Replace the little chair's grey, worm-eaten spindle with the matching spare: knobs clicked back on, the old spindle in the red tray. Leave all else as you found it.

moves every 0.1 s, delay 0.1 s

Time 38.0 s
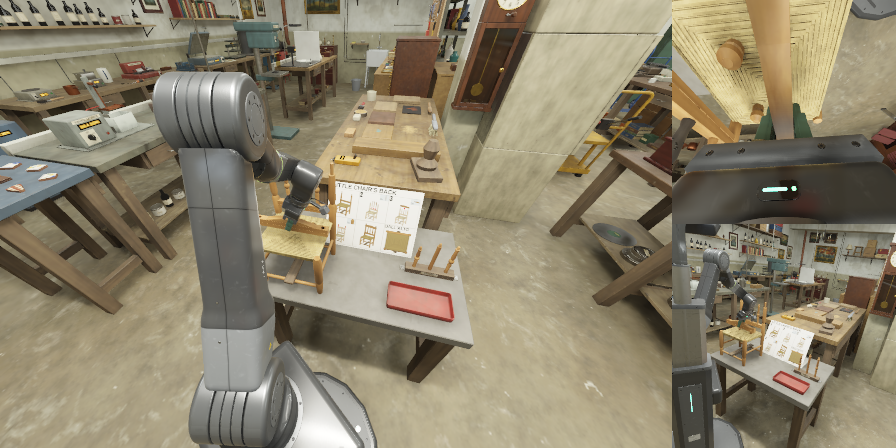C543 R456641401462592510475500403022e460524327 E457542

R499505497
R500501498
R500499498
R500499498
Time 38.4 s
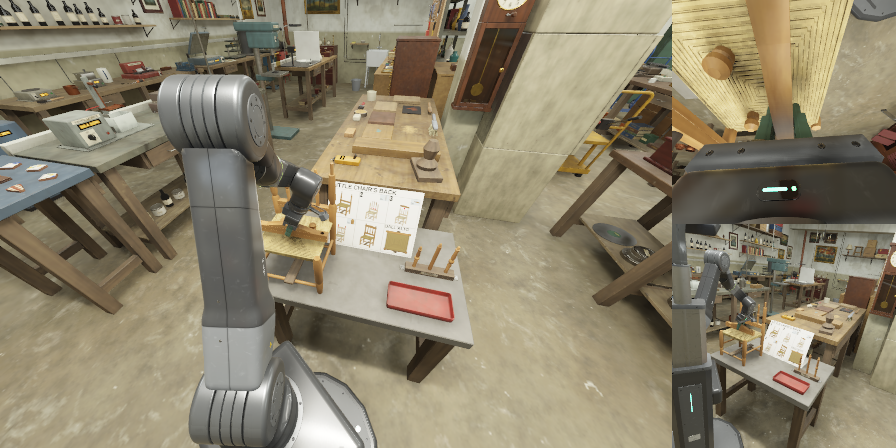C543 R456644399463592510475500403022e460525328 E457542

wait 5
R499499500
hold
R500499499
hold
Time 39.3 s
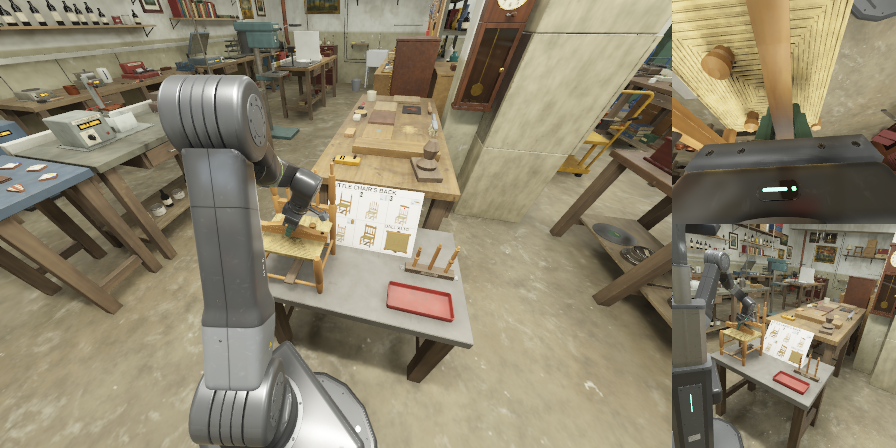C543 R456644399463592510475500403022e460525328 E457542

hold
R500506499
R500514499
R499517499
R499514498500500500524
